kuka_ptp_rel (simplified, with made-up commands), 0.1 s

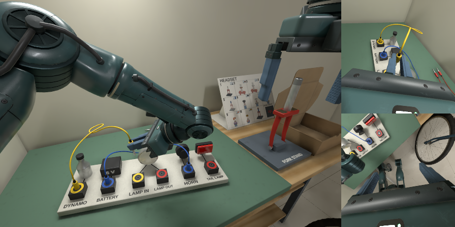R joints 152 36 -121 90 -43 101 -135, 396 -198 372, 1 0 -100, 0 -100 0, 110. L joints 126 -2 -131 92 102 -108 -23, 458 152 185, 16 86 -49, 99 -13 9, 12. Torso joints 262. Base. Head 6 27. Camera 120 9 461, 89 9 -45, 10 -100 0

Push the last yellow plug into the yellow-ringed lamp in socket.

R: PTP_REL {A1 0.03, A2 0.05, A3 0.00, A4 0.07, A5 -0.01, A6 -0.02, A7 0.02}
L: PTP_REL {A1 -1.49, A2 -1.27, A3 -1.05, A4 3.77, A5 -3.71, A6 2.33, A7 0.73}
L: GRIP(0.5)
